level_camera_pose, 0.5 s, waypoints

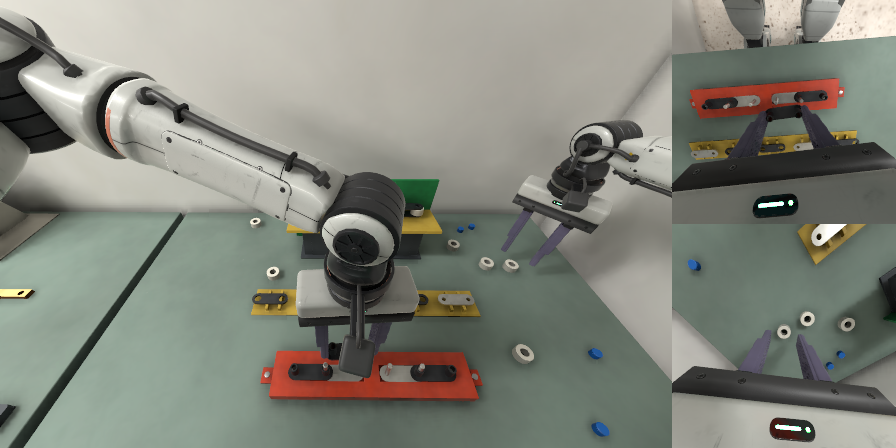R 418 426 370, 0 100 0, -70 0 72, 48. L 20 394 154, -1 100 0, -100 -1 -6, 63. Base. Camera 484, 0 68 74, 100 0 0
R604607343500600500430500572048 L505599288499600500400499494063 B500500500

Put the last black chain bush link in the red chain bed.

R604606343 L515600285500600500400500500050
